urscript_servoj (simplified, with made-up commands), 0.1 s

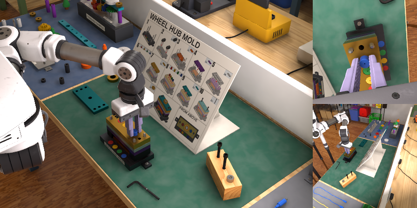R joints -75 97 83 134 81 90 31, 580 39 982, 1 0 -100, -100 1 -1, 17. Torso joints 673. Base. Camera 55 -748 1861, 47 61 -64, 79 -61 0
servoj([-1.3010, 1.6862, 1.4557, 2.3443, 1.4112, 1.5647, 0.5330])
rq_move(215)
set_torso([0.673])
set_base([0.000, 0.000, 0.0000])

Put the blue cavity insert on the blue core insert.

servoj([-1.3001, 1.6868, 1.4558, 2.3435, 1.4101, 1.5655, 0.5332])
rq_move(181)
set_base([0.000, 0.000, -0.0003])
